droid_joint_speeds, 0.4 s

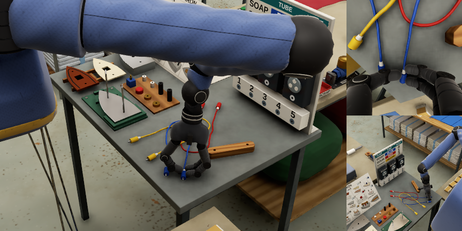R joints 84 31 -123 116 -68 -10 -156, 506 -173 827, -18 -12 -98, 85 -52 -9, 7, tips 0 -17 159, 15 10 160, -15 13 161. Torso joints 859. Camera -26 -1113 1827, 38 72 -59, 89 -46 0

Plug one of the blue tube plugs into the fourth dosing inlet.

[0.04, 0.03, 0.04, 0.07, -0.03, -0.02, 0.25, 1.00, 0.000, 0.003, -0.001, 0.000, -0.005, -0.001, 0.000, 0.000, 0.000, 0.000]
